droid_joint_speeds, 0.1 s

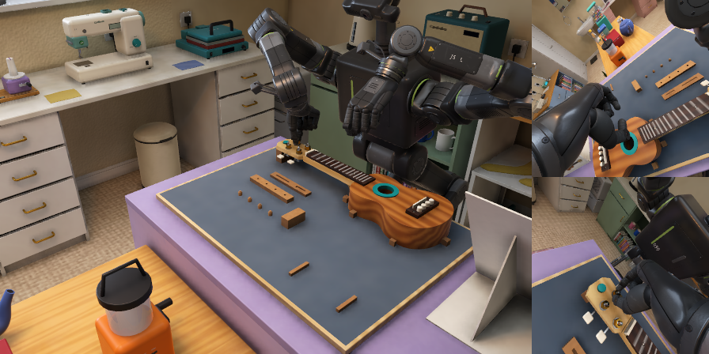R joints 133 1 -118 77 -28 105 38, 395 -14 89, 0 -1 -100, -91 -42 0, 1, tips 15 36 124, 16 59 125, 6 45 63, -10 43 56, -22 42 51. L joints 150 60 -103 119 94 -85 59, 434 236 203, 0 -1 -100, -100 0 0, 10, tips 17 -29 106, 17 -65 108, 6 -43 74, -10 -40 66, -21 -39 59. Torso joints 166. Base. Camera 1245 870 686, -55 -66 -51, -77 64 -1

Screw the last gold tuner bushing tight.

[0.02, 0.67, 0.00, 0.47, 0.43, -1.06, 1.76, 1.00, 0.000, 0.000, 0.000, 0.000, 0.000, 0.000, 0.000, 0.000, 0.000, 0.000, 0.000, 0.000, 0.000, 0.000, 0.000, 0.00, -0.01, 0.00, 0.00, 0.00, 0.00, 0.00, 0.89, 0.000, 0.000, 0.000, 0.000, 0.000, 0.000, 0.000, 0.000, 0.000, 0.000, 0.000, 0.000, 0.000, 0.000, 0.000, -0.001, 0.000, 0.000, 0.00]
